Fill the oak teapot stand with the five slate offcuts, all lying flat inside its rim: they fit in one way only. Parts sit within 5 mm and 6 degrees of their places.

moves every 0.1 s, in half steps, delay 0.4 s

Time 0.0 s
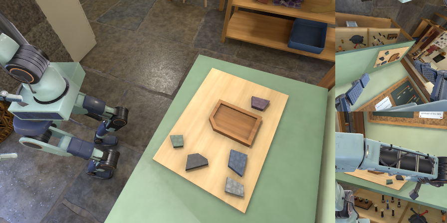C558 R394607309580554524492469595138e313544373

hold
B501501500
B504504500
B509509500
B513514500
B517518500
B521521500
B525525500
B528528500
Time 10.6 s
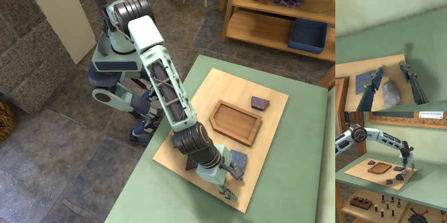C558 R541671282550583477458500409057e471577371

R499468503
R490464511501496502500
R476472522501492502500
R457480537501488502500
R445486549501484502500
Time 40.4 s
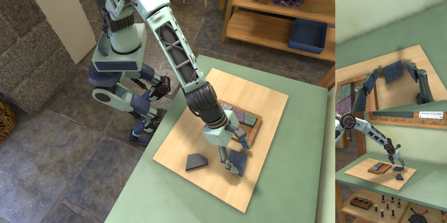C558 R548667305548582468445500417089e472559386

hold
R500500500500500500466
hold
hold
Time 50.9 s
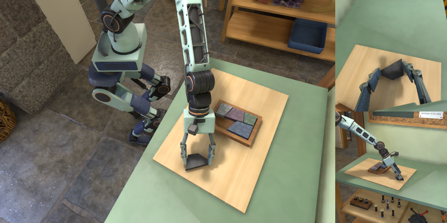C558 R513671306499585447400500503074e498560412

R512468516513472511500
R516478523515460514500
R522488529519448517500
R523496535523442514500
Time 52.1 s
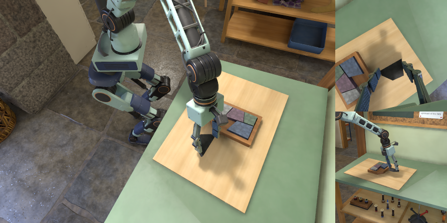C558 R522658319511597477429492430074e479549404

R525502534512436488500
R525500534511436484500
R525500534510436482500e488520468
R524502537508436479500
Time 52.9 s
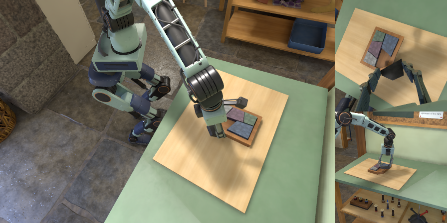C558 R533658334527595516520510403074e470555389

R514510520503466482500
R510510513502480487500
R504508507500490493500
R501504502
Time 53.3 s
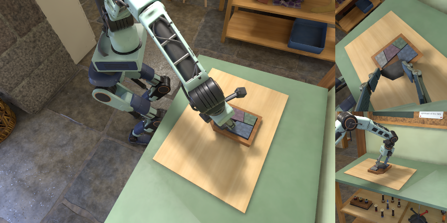C558 R538659341533588533562506422074e467560382

R500504500
hold
hold
hold
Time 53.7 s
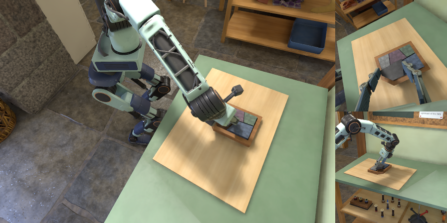C558 R541661345535584540575500434074e466564378

hold
R497502499
R495506499
R495508499
R497508499
R500508500
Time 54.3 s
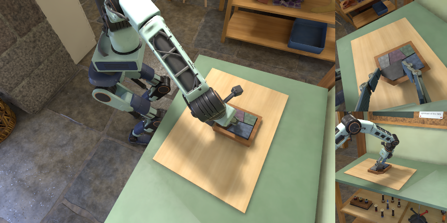C558 R541661345535584540575500434074e466564378

R503508501
R505508501
R505508501
R502510499
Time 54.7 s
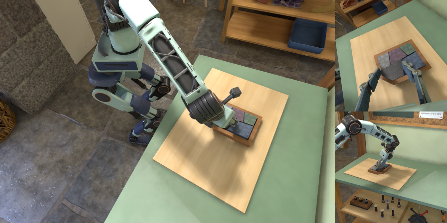C558 R540663344535584540575500434074e466565378

R499508498
R497506499
R498504501
R500504500
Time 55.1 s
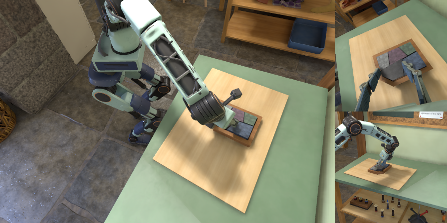C558 R541665345535584540575500434074e467566377

R500504500
R500506500
R500500500
hold
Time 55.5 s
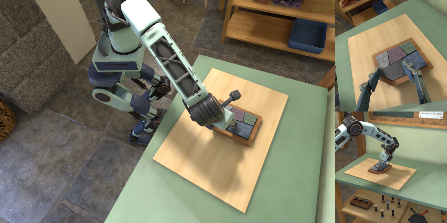C558 R540667344535584540575500434074e467566376

hold
hold
hold
hold
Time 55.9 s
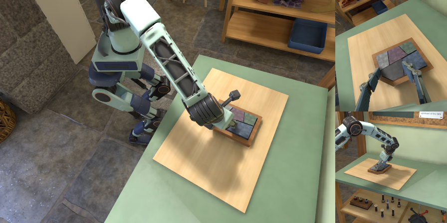C558 R540667344536584540575499434074e466566376

R500500500500500500510
hold
hold
hold
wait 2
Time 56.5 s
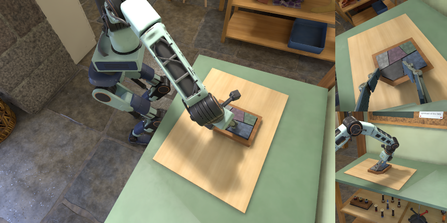C558 R540667344536584540575499434081e467566376

R500482500
R498460501500502500540
R490442511500502500540
R478436522500500500540
R461434537500498500540
R447440548501500502534
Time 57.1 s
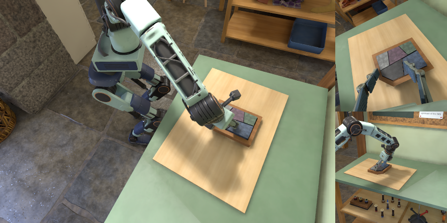C558 R540665344536584540575500434084e466566377

R443454553503500501500
R443462553
R457476542
R471486529
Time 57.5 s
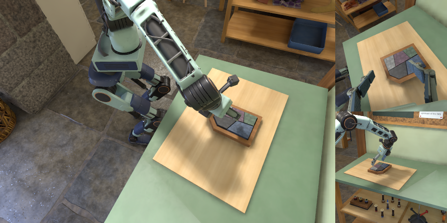C558 R537654348536585540575499434110e461556384

R485494514
R495498503
hold
hold
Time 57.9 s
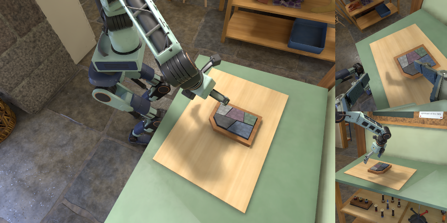C558 R525644359536584540575499433138e453545395

hold
hold
hold
hold
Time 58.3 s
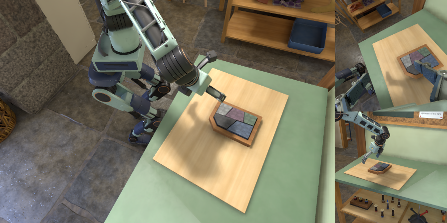C558 R522643361536584540575500434138e452543397

hold
hold
hold
hold
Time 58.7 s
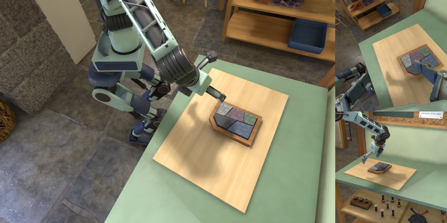C558 R522643361535584541575500434138e452543397

hold
hold
hold
hold
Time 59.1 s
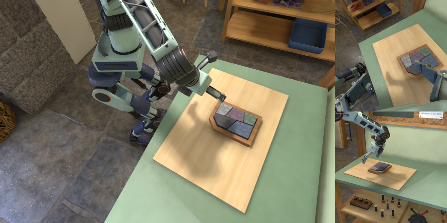C558 R522643361535584541575500434138e453543397

done
